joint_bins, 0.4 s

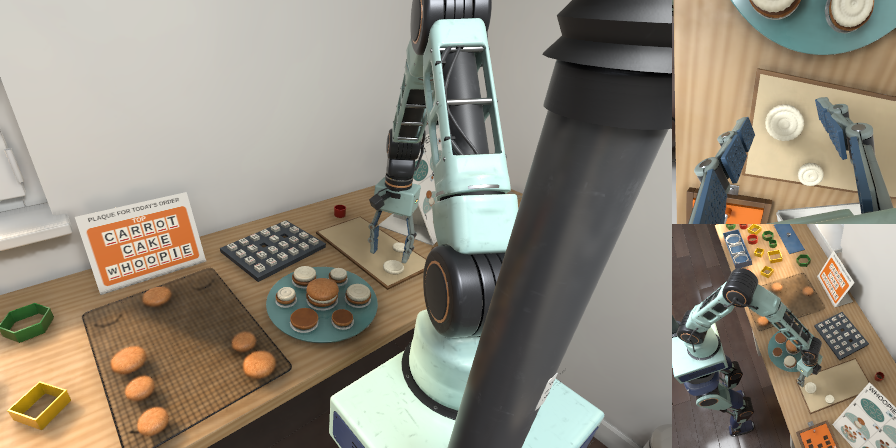R joints 29 35 -6 108 6 37 25, 425 -263 86, 0 0 -100, 90 44 1, 73. Torso joints 426. Base. Camera -157 360 647, 69 -53 -50, -59 -80 3

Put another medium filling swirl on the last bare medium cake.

137 148 131 112 127 124 113 136 128 128 128 128
